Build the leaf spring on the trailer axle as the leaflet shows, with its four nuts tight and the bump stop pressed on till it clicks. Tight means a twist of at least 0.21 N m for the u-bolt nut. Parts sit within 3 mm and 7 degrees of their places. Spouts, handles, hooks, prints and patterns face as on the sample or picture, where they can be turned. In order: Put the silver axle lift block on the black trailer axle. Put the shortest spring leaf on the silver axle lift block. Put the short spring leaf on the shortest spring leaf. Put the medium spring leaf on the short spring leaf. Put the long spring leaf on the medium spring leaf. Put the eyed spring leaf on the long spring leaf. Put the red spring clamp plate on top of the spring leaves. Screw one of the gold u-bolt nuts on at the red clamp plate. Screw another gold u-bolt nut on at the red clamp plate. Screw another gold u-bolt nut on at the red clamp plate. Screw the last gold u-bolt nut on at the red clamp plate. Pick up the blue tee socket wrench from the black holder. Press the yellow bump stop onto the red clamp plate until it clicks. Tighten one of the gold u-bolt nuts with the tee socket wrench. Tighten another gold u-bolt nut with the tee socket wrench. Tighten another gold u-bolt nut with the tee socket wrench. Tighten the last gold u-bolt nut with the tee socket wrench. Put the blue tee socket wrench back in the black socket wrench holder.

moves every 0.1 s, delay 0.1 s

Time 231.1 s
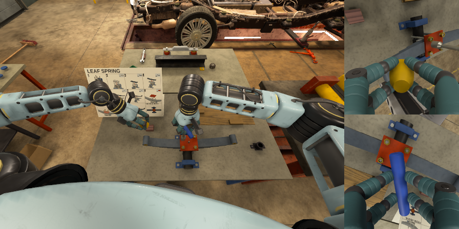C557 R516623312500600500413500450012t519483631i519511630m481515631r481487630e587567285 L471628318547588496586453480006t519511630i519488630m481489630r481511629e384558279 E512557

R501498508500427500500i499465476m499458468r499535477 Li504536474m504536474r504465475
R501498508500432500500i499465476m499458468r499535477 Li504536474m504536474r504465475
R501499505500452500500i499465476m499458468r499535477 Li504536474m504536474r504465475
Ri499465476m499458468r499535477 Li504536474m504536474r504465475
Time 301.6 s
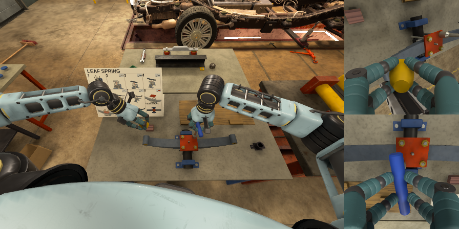C557 R530626316500600500400500508011t517483631i519510630m481515631r481488629e597572278 L470628318547588496586453480006t518511630i519489629m481489630r481511629e384558279 E512557

R500499499500552500500i504467479m503457464r504532480 Li504536474m504536474r504465474
R500499499500543501500i504467479m503457463r503533479 Li504536474m504536474r504465474
R501499499501537501500i504467479m503457463r504532480 Li504536474m504536474r504465474
R501499499501535501500i504467479m503457463r504532480e500503499 Li504536474m504536474r504465474
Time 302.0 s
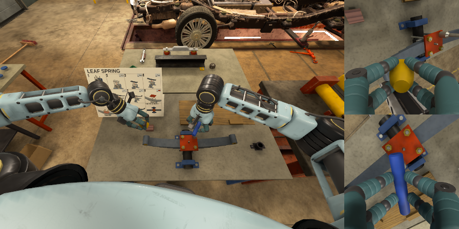C557 R530626316500600500423500564011t517483631i519510630m481515631r481488629e596575278 L470628318547588496586453480006t518511630i519489629m481489630r481511629e384558279 E512557

R501499499500534500500i504467479m503457464r504532480 Li504536474m504536474r504465474
R500499499500534500500i504467479m503457463r503533479 Li504536474m504536474r504465474
R500499499500534501500i504467479m503457463r504533479 Li504536474m504536474r504465474
R501499499501534501500i504467479m503457463r504533479 Li504536474m504536474r504465474
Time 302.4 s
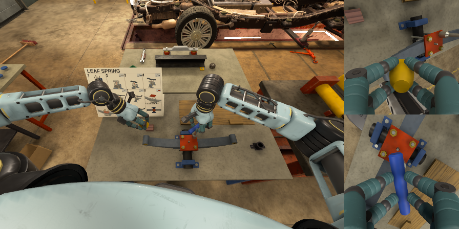C557 R530626316501600500454500589011t517483631i519510630m481515631r481488629e596576277 L470628318547588496586453480006t518511630i519489629m481489630r481511629e384558279 E512557

R501499499501534501500i504467479m503457464r504532480 Li504536474m504536474r504465474
R501499499501534500500i504467479m503457463r504532480 Li504536474m504536474r504465474
R501499499500534500500i504467479m503457463r504532479 Li504536474m504536474r504465474
R501499499500534501500i504468479m503457463r504532479 Li504536474m504536474r504465474
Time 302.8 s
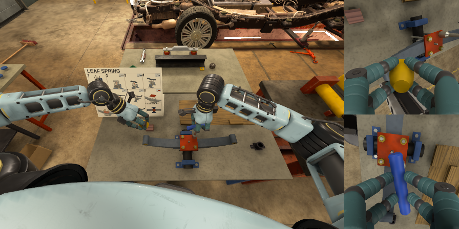C557 R530626316500600500491500600011t517483631i519510630m481515631r481488629e595578277 L470628318547588496586453480006t518511630i519489629m481489630r481511629e384558279 E512557

R501499499500535501500t500530484i504468479m503457463r504532480 Li504536474m504536474r504465474
R501499499501535501500i504468479m503457463r504532480e499504498 Li504536474m504536474r504465474
R501499499501535500500i504468479m503457463r504532480 Li504536474m504536474r504465474
R501499499501535500500i504468479m503456463r504532480 Li504536474m504536474r504465474
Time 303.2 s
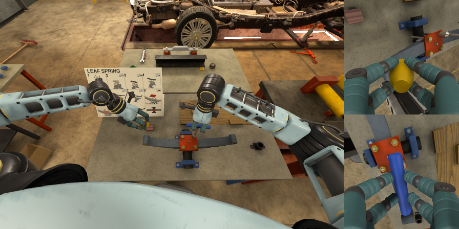C557 R531626316500600500530500595011t517483631i519510630m481516631r481489629e595581276 L470628318547588496586453480006t518511630i519489629m481489630r481511629e384558279 E512557

R501499499501535500500i504468480m503456463r503532481 Li504536474m504536474r504465474
R501499499501535500500i504468480m503456463r503531481 Li504536474m504536474r504465474
R501499499501536500500i503469480m503456463r503531481 Li504536474m504536474r504465474
R502499499500532501500i503469480m503456463r503531481 Li504536474m504536474r504465474
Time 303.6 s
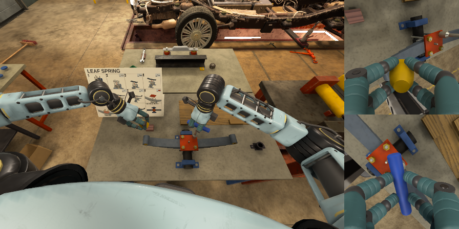C557 R531626316500600500565500576011t517482631i519509630m481516631r481489629e594583275 L471628318547588496586453480006t518511630i519489629m481489630r481511629e384558279 E512557

R502499499500525501500i503469480m503456463r503531481 Li504536474m504536474r504465474
R501499499501519500500i503469480m503456463r503531481 Li504536474m504536474r504465474
R501499499501516500500i503469480m503456462r503530481 Li504536474m504536474r504465474
R501499498501514500500i503470481m503455463r503530482 Li504536474m504536474r504465474
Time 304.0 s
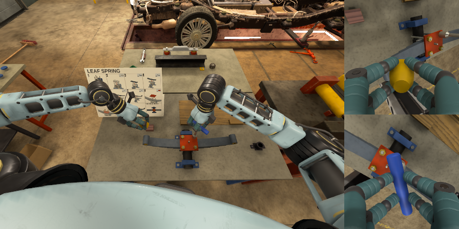C557 R531626317500600500583500556011t516482631i519509630m481517631r481490629e593585274 L471628318547588496586453480006t518511630i519489629m481489630r481511629e384558279 E512557

R501499498500514500500i503470481m502455463r503529482 Li504536474m504536474r504465474
R501499499500513500500i503470481m502455463r503529482e500499501 Li504536474m504536474r504465474
R501499499500513500500i503470480m502455462r503529482 Li504536474m504536474r504465474
R501499499501513500500i503470480m502455462r503529482 Li504536474m504536474r504465474
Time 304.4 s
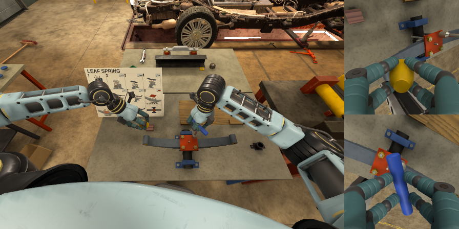C557 R531626316500600500590500544011t516482631i519509630m481517631r481490629e593586274 L471628318547588496586453480006t518511630i519489629m481489630r481511629e384558279 E512557

R501499498501514500500i503470481m502455462r503529482e501499500 Li504536474m504536474r504465474
R502499498500514500500i503470481m502455462r503529482 Li504536474m504536474r504465474
R502499499500514500500i503470481m502455462r503529482e502495502 Li504536474m504536474r504465474
R501499499500514500500i503470481m502455462r503529482 Li504536474m504536474r504465474
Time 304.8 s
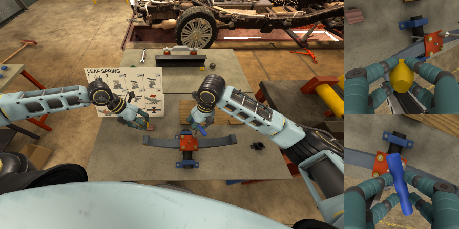C557 R531626316500600500595500532011t516482631i519509630m481517631r481490629e593585274 L471628318547588496586453480006t518511630i519489629m481489630r481511629e384558279 E512557

R501499499500514500500i503470481m502455462r503529482 Li504536474m504536474r504465474
R501499498501514500500i503470481m502455462r503529482 Li504536474m504536474r504465474
R501499498501514500500i503470481m502455462r503529482 Li504536474m504536474r504465474
R501499498500514500500i503470481m502455462r503529483 Li504536474m504536474r504465474
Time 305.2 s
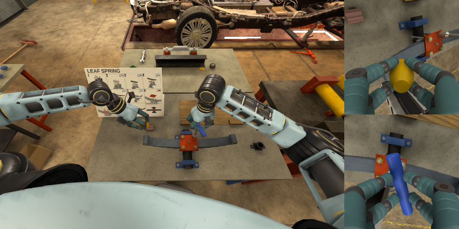C557 R531626316500600500598500519011t516482631i519509630m481517631r481490629e594585274 L471628318547588496586453480006t518511630i519489629m481489630r481511629e384558279 E512557

R501499499500499500500t502531483i503470481m502455462r503529483 Li504536474m504536474r504465474
Ri503470481m502455462r503529483 Li504536474m504536474r504465474
Ri503470481m502455462r503529483 Li504536474m504536474r504465474
Rt501531483i503469480m502456463r503530482 Li504536474m504536474r503465474
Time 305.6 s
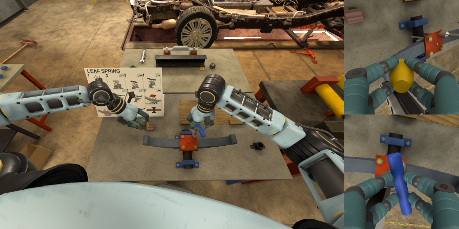C557 R531626316500600500598500519011t517482631i519509630m481516631r481489629e593585274 L471628318547588496586453480006t518511630i519489629m481489630r481511629e384558279 E512557

Ri503469480m502456463r503530482 Li503536474m504536474r503465474
R501499499501503500500i503469480m502456463r503530482 Li503536474m504536474r503465474
R501499499501506500500i503469480m502456463r503530482 Li503536474m504536474r503465474
R501499498500508500500i503469480m502456463r503530482 Li503536474m504536474r503465474
R501499498500510500500i503469480m502456463r503530482 Li503536474m504536474r503465474
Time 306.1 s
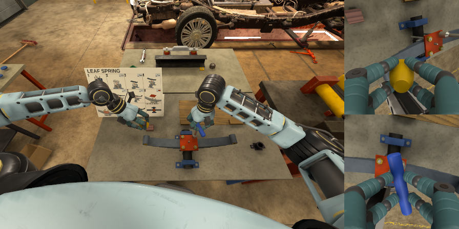C557 R531626316500600500599500517011t517482631i519509630m481516631r481490629e593585274 L471628318547588496586453480006t518511630i519489629m481489630r481511629e384558279 E512557

R501499499500511500500i503470481m502455463r503530482 Li503536474m504536474r503465474
R501499499501512500500i503470481m502455463r503529482 Li503536474m504536474r503465474
R501499499501512500500i502470481m502455463r502529483 Li503536474m504536474r503465474
R501499499501510500500i502470481m502455463r502529483 Li503536474m504536474r503465474
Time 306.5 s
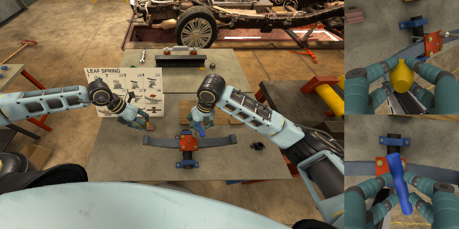C557 R531626316500600500600500508011t517482631i519509630m481517631r481490629e593586274 L471628318547588496586453480006t518511630i519489629m481489630r481511629e384558279 E512557

R501499499501508500500i502470481m502455463r502529483 Li503536474m504536474r503465474
R501499499500507500500i502470481m502455463r502529483 Li503536474m504536474r503465474
R501499499500506500500i502470481m502455463r502529483 Li503536474m504536474r503465474
R501499499500506500500i502470481m502455463r502529483 Li503536474m504536474r503465474
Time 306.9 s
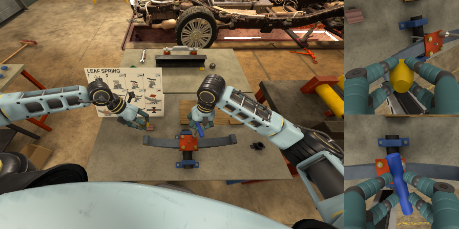C557 R531626316501600500600499500011t517482631i519509630m481517631r481490629e593586274 L471628318547588496586453480006t518511630i519489629m481489630r481511629e384558279 E512557

R501499498501506500500i502470481m502455463r502529483 Li503536474m504536474r503465474
R501499498501506500500i502470481m502455463r502529483 Li503536474m504536474r503465474
R501499499501507500500i502470481m502455463r502529483 Li503536474m503536474r503465474
R501499499500507501500i502470481m502455463r502529483 Li503536474m503536474r503465474
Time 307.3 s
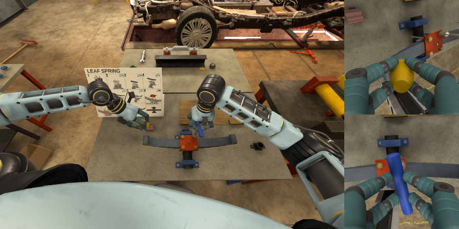C557 R531626316501600500600499496011t517482631i519509630m481517631r481490629e593587273 L471628318547588496586453480006t518511630i519489629m481489630r481511629e384558279 E512557

R500499499500506501500i502470481m502455463r502529483 Li503536474m503536474r503465474
R501499499501506500500i502470481m502455463r502529483 Li503536474m503536474r503465474
R501499499501507500500i502470481m502455463r502529483 Li503536474m503536474r503465474
R501499498501509500500i502470481m502455463r502529483 Li503536474m503536474r503465474
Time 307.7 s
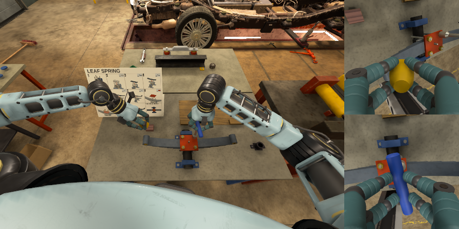C557 R531626316500600500600500492011t517482631i519509630m481517631r481490629e592587273 L471628318547588496586453480006t518511630i519489629m481489630r481511629e384558279 E512557

R501499499500510500500i502470481m502455463r502529483 Li503536474m503536474r503465474
Rt501532482i502470481m501455463r502528483 Li503536474m503536474r503465474
R501499499i502470481m501455463r502528483 Li503536474m503536474r503465474
R501499499501504500500i502470481m501455463r502528483 Li503536474m503536474r503465474
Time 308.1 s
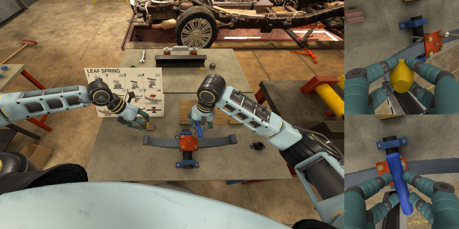C557 R531626316500600500599500485011t516482631i519509630m481517631r481490629e592588273 L471628318547588496586453480006t518511630i519489629m481489630r481511629e384558279 E512557

Ri502470481m501455463r502528483 Li503536474m503536474r503465474
Ri502470481m501455463r502528483 Li503536474m503536474r503465474
R501499499501502500500i502470481m501455463r502528483 Li503536474m503536474r503465474
R501499499500492500500i502470481m501455463r502528483 Li503536474m503536474r503465474
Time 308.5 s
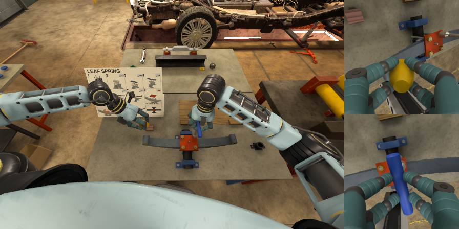C557 R531626316500600500599500484011t516482631i519509630m481517631r481490629e592588273 L470628318547588496586453480006t518511630i519489629m481489630r481511629e384558279 E512557

R501498499500480500500i502470481m501455463r502528483e504492503 Li503536474m503536474r503465474
R501493499500480500500t502531482i502470480m501455463r502529483 Li503536474m503536474r503465474
R500486498500485501500i502468479m501457464r502530482 Li503536474m503536474r503465474
R500485498501478501500t501526486i502470481m501461470r502530483e505486506 Li503536474m503536474r503465474
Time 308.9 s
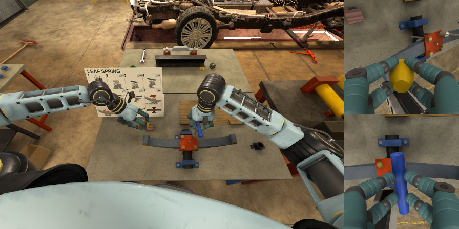C557 R531626316500600500600500502010t518485630i519511631m481513629r481488630e593586274 L471628318547588496586453480006t518511630i519489629m481489630r481511629e384558279 E512557

R500489498500462500500t500522490i502474486m501467477r502525487e508479508 Li503536474m503536474r503465474
R501496498500447500500t501511496i500480487m500487495r500520488e508478508 Li503536474m503536474r503465474
R501500499499437500500t501507498i500481488m500491497r500521487 Li503536474m503536474r503465474
R501500499499435500500t500492505i500503502m500513509r500499501 Li503536474m503536474r503465474
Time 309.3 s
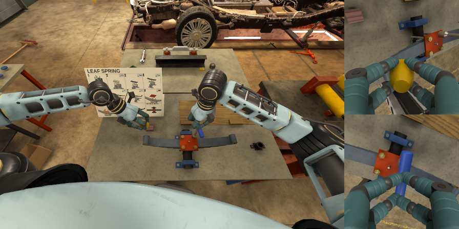C557 R531622316500600500589500546000t518495626i519505629m481499623r481491630e595580276 L471628318547588496586453480006t518511630i519489629m481489630r481511629e384558279 E512557

R500500499500450500500t500496504i500500502m500510508r500502501 Li503536474m503536474r503465474
Rt500498504i500500502m500508507 Li503536474m503536474r503465474
R501499498500489500500i500498501m500501503r500503501 Li503536474m503536474r503465474
Rt500504501m500497501r500504501 Li503536474m503536474r503465474
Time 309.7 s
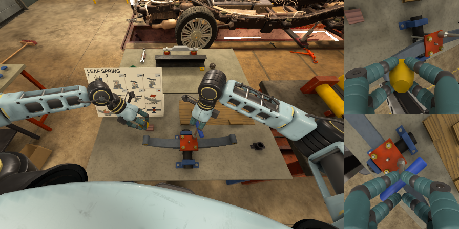C557 R531622316500600500554500584000t519490631i519506631m481508631r481492631e596577277 L470628318547588496586453480006t518511630i519489629m481489630r481511629e384558279 E512557

Rt500504500m500497500r500503500 Li503536474m503536474r503465474
R501500499t500513493i500481490m500481490r500518490 Li503536474m503536474r503465474
Rt500517490i500475485m500475485r500524485 Li503536474m503536474r503465474
Rt500510496i500485493m500485493r500515493 Li503536474m503536474r503465474
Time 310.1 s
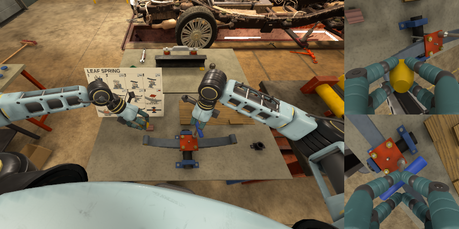C557 R531622316500600500553500585000t519494631i519505631m481506631r481495631e596577277 L470628318547588496586453480006t518511630i519489629m481489630r481511629e384558279 E512557

Rt500502499i500495498m500496498r500504498 Li503536474m503536474r503465474
R501499498i500496498r500503498 Li503536474m503536474r503465474
R501499498500496500500t500502499m500497498 Li503536474m503536474r503465474
R501498499500478500500t500497500i500501499m500501499r500499499 Li503536474m503536474r503465474
R501498499500458500500t500489500i500511500m500511500r500489500 Li503536474m503536474r503465474
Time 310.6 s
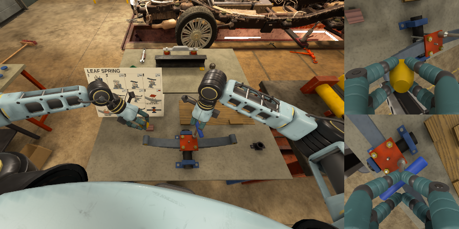C557 R531622316500600500551500586000t519493631i519506631m481507631r481494631e596577277 L471628318547588496586453480006t518511630i519489629m481489630r481511629e384558279 E512557

R501498499500443500500t500484500i500518500m500517500r500483500 Li503536474m503536474r503465474
R501499499500437500500 Li503536474m503536474r503465474
R501499499500435500500r500491500 Li503536474m503536474r503465474
R501499498499434500500 Li503536474m503536474r503465474
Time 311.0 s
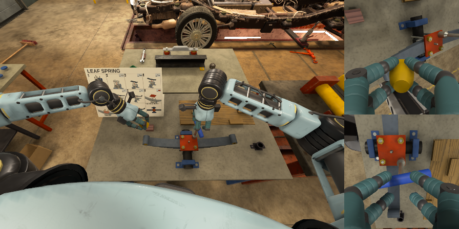C557 R531622316500600500490500599027t519477631i519521631m481521631r481479631e597574278 L471628318547588496586453480006t518511630i519489629m481489630r481511629e384558279 E512557

R501499499499433500500m500501500e502489503 Li503536474m503536474r503465474
R501499499499433500500 Li503536474m503536474r503465474
R500500499500434500500t500501500 Li503536474m503536474r503465474
R500500499500434500500i500499500m500499500r500501500 Li503536474m503536474r503465474
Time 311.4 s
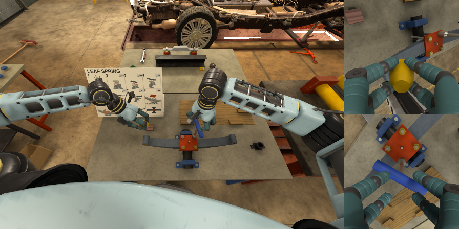C557 R531622316500600500423500564031t519476631i519524631m481523631r481477631e597571279 L470628318547588496586453480006t518511630i519489629m481489630r481511629e384558279 E512557

R500500498500434500500 Li503536474m503536474r503465474
R501501499500437500500e501492502 Li503536474m503536474r503465474
R501504499500455500500 Li503536474m503536474r503465474
R501507499500475500500 Li503536474m503536474r503465474
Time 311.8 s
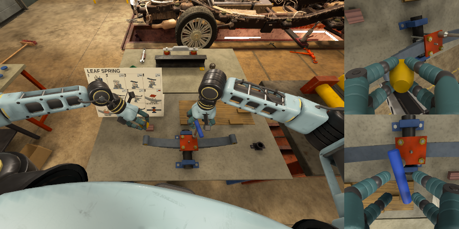C557 R531622316500600500400500494030t519477631i519523631m481523631r481478631e598569279 L471628318547588496586453480006t518511630i519489629m481489630r481511629e384558279 E512557

R501511498 Li503536474m503536474r503465474
R501515498 Li503536474m503536474r503465474
R501514498500500500500 Li503536474m503536474r503465474
R501511499 Li503536474m503536474r503465474
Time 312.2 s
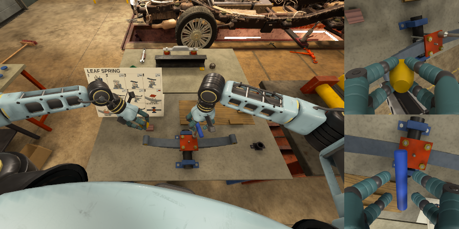C557 R531626316500600500402500480029t519477631i519523631m481523631r481478631e598569279 L471628318547588496586453480006t518511630i519489629m481489630r481511629e384558279 E512557

R500507499 Li503536474m503536474r503465474
Li503536474m503536474r503465474
Li503536474m503536474r503465474
R501500498 Li503536474m503536474r503465474
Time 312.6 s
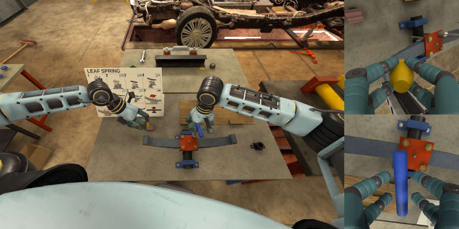C557 R531629316500600500402500481029t519477631i519523631m481523631r481478631e597570279 L470628318547588496586453480006t518511630i519489629m481489630r481511629e384558279 E512557

Li503536474m503536474r503465474
Li503536474m503536474r503465474
Rt500505500i500495500m500496500r500504500 Li503536474m503536474r503465474
Li503536474m503536474r503465474
Rt500505500i500495500m500496500r500504500 Li503536474m503536474r503465474
Rt500505500i500495500m500496500r500504500 Li503536474m503536474r503465474
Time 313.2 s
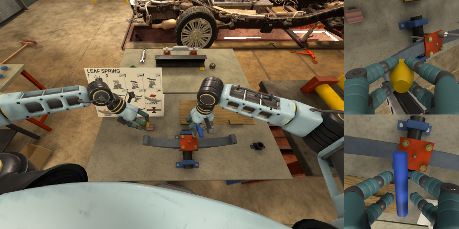C557 R531629316500600500402500481021t519481631i519519631m481520631r481481631e598570279 L470628318547588496586453480006t518511630i519489629m481489630r481511629e384558279 E512557

Rt500505500i500495500m500496500r500504500 Li503536474m503536474r503465474
Rt500505500i500495500m500496500r500504500 Li503536474m503536474r503465474
Rt500499500i500499500m500496500r500504500 Li503536474m503536474r503465474
Rt500506497i500490496m500492497r500508497 Li503536474m503536474r503465474
Rt500517492i500474487m500476489r500523489 Li503536474m503536474r503465474
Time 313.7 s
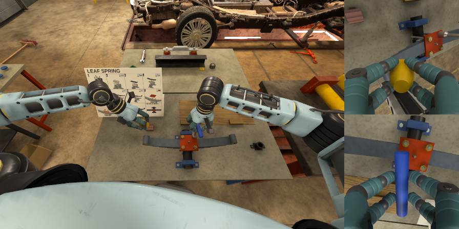C557 R531629316500600500402500481016t519484632i519516632m481516631r481484631e598570279 L470628318547588496586453480006t518511630i519489629m481489630r481511629e384558279 E512557

Rt500527485i500462475m500464477r500536477 Li503536474m503536474r503465474
Rt500528484i500460472m500462474r500538474 Li503536474m503536474r503465474
Li503536474m503536474r503465474
R501498499500502500500 Li503536474m503536474r503465474
R501498499500505500500 Li503536474m503536474r503465474
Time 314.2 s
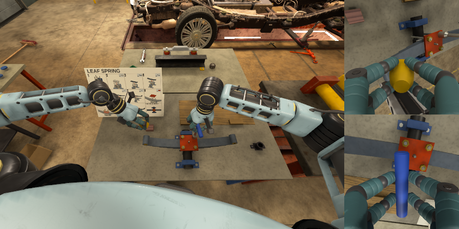C557 R531629316500600500402500481012t519487630i519514631m481514630r481486630e598571279 L470628318547588496586453480006t518511630i519489629m481489630r481511629e384558279 E512557

R501499499500508500500 Li503536474m503536474r503465474
R501499498500509500500 Li503536474m503536474r503465474
R501499498500510500500 Li503536474m503536474r503465474
R501499498500510500500 Li503536474m503536474r503465474
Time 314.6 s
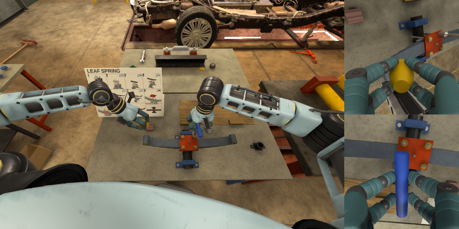C557 R531629316500600500401500488012t519487630i519514631m481514630r481486630e597571279 L470628318547588496586453480006t518511630i519489629m481489630r481511629e384558279 E512557

R501499499500510500500 Li503536474m503536474r503465474
R500498499500511500500 Li503536474m503536474r503465474
R500498499500511500500 Li503536474m503536474r503465474
R500499499501511500500 Li503536474m503536474r503465474
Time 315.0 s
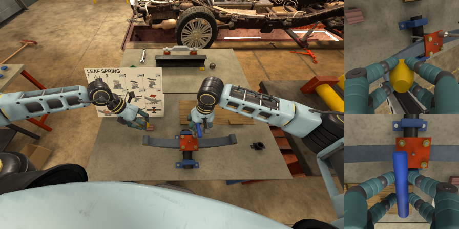C557 R531629316500600500400500499012t518486630i519513631m481515631r481487630e597571278 L470628318547588496586453480006t518511630i519489629m481489630r481511629e384558279 E512557

R500499499501512500500i500463474m500461473r500534476 Li503536474m503536474r503465474
R500499499500512500500 Li503536474m503536474r503465474
R500498499500511500500 Li503536474m503536474r503465474
R500498499500509500500 Li503536474m503536474r503465474
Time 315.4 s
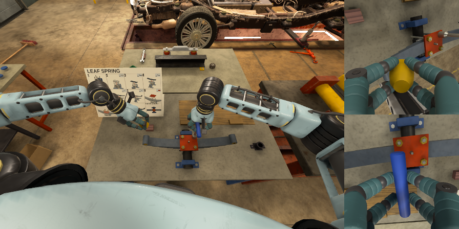C557 R531629316500600500401500510012t518485630i519513630m481516631r481488630e597572278 L470628318547588496586453480006t518511630i519489629m481489630r481511629e384558279 E512557

R500499499500508500500 Li503536474m503536474r503465474
R501499499500507500500e500497501 Li503536474m503536474r503465474
R500498499500506500500 Li503536474m503536474r503465474
R500498499500506500500 Li503536474m503536474r503465474
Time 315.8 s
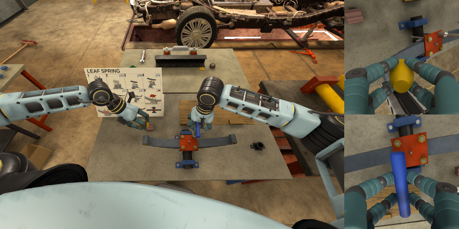C557 R531629316500600500401500517012t518485630i519512630m481516631r481488630e597572278 L470628318547588496586453480006t518511630i519489629m481489630r481511629e384558279 E512557

R500499499500506500500 Li503536474m503536474r503465474
R500499499500506500500 Li503536474m503536474r503465474
R500498499500506500500 Li503536474m503536474r503465474
R500498499500506500500 Li503536474m503536474r503465474
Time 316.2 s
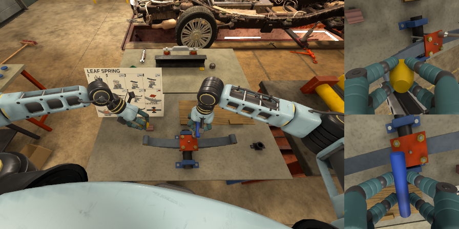C557 R531629316500600500402500521012t518485630i519512630m481516631r481488630e597572278 L470628318547588496586453480006t518511630i519489629m481489630r481511629e384558279 E512557

R500498499500507500500 Li503536474m503536474r503465474
R500499499501507500500 Li503536474m503536474r503465474
R500499499501508499500 Li503536474m503536474r503465474
R500498499500510499500 Li503536474m503536474r503465474
